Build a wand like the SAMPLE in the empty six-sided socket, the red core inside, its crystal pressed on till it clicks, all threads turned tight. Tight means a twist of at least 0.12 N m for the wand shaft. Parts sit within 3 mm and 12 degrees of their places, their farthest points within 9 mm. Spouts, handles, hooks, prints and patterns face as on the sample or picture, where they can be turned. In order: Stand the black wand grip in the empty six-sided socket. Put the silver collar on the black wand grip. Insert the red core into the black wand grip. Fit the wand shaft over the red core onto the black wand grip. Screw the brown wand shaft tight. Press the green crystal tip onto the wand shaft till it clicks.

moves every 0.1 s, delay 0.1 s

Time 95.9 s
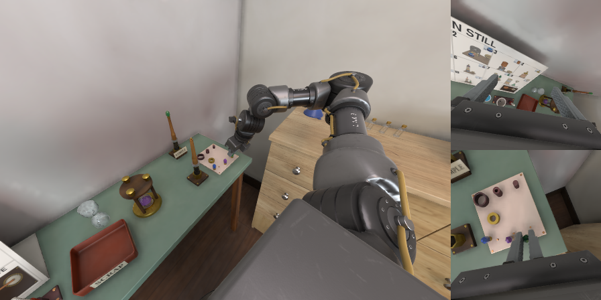C539 R507611381472592528572501570012e585536360 L362543256479578559551457574110e432472233 E458539

R470458479500497500500e472464500
R470457478500497500500
R470457478500496500500
R470458479500496500500e472465492
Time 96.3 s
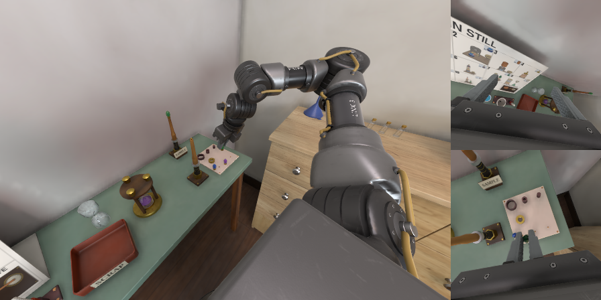C539 R495593373471592527569500573012e575522361 L362543256479578559551457574110e432472233 E458539

R470458479499497500500e473458486
R470458479500497500500e474458483
R470458478500496500500e475464483
R472461480500496500500e477471484
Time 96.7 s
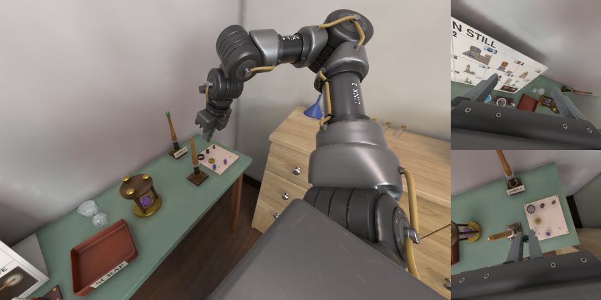C539 R481574363470592526564500576012e560502354 L362543256479578559551457574110e432472233 E458539

R476466483
R482479487500498500500
R488493491
R494502496
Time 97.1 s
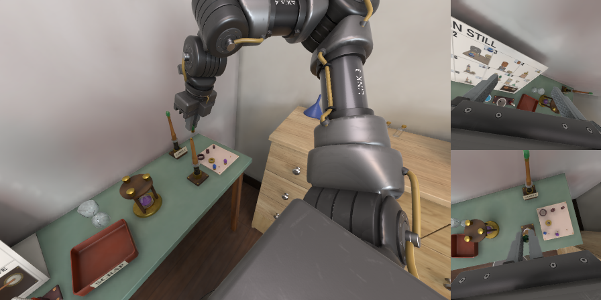C539 R473562357469592525562500579012e554495350 L362543256479578559551457574110e432472233 E458539

R498504500500499501500
hold
R501501500
hold
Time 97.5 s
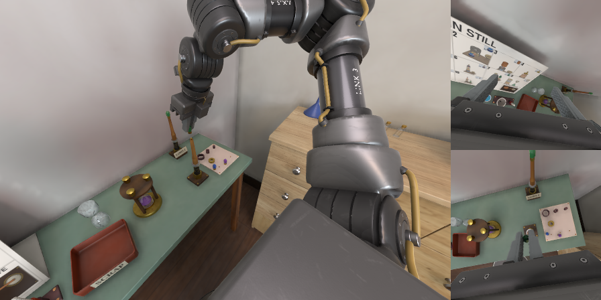C539 R471563356468592524561500579012e553496350 L362543256479578559551457574110e432472233 E458539

hold
hold
hold
R501506500499500500500
R501513500
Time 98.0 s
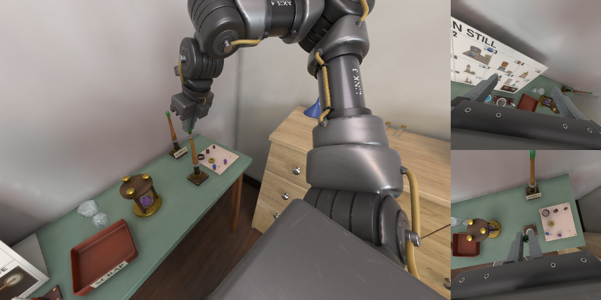C539 R471563356468592524561500579012e553496351 L362543256479578559551457574110e432472233 E458539

R501515500
R500513500
R499511500
R499511501
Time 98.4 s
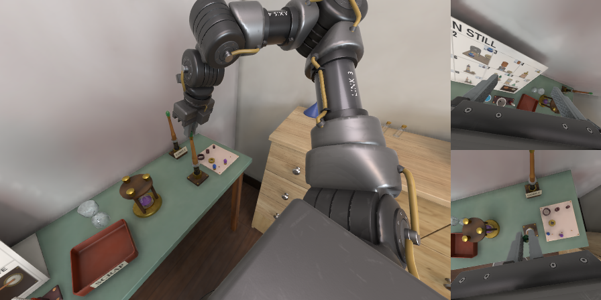C539 R471568356468592524561501579012e553498352 L362543256479578559551457574110e432472233 E458539

R499513502
R499515502499500500500
R499518502
R499520503
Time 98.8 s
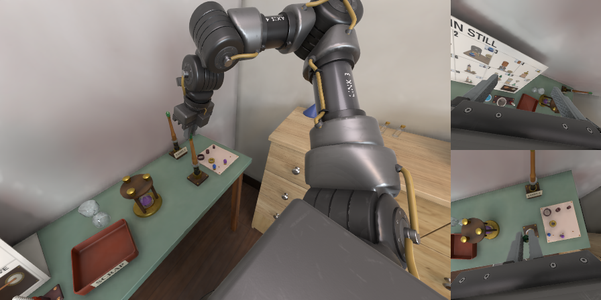C539 R470570357467591525561501579012e552500355 L362543256478577560551457574110e432472234 E458539

hold
hold
R500515503
R501510503
R501504502
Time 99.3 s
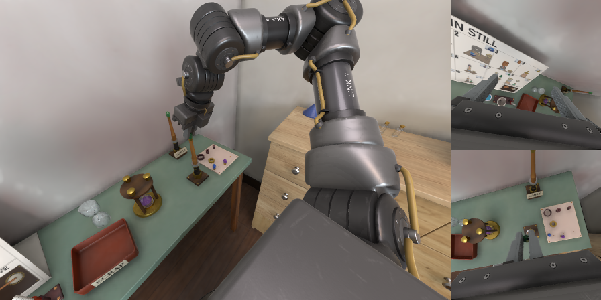C539 R470570357467591525561501579012e552500355 L362543256478577560551457574110e432472234 E458539

R502500501e502496497
R501497500
R500495500
hold
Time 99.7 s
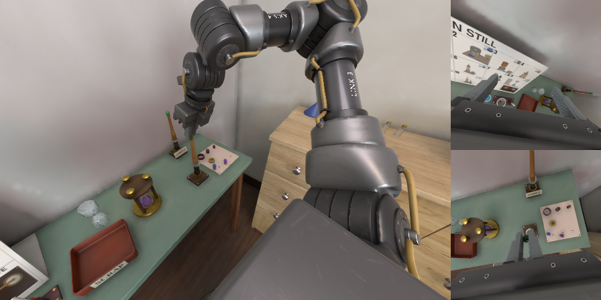C539 R471569356468592523561501579012e553498352 L362543256479578559551457574110e432472233 E458539

R500498500
hold
hold
R500501500
R500503500
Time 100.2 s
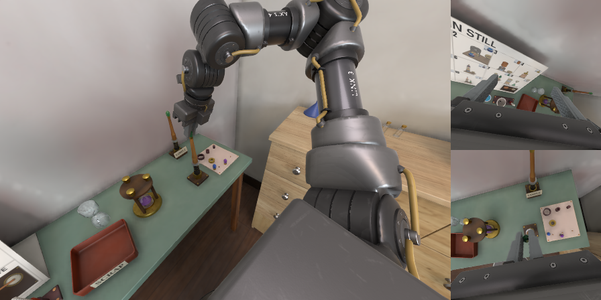C539 R471568356468592523561501579012e553498352 L362543256479578559551457574110e432472233 E458539

R500504500
R501504500500500500521
hold
hold
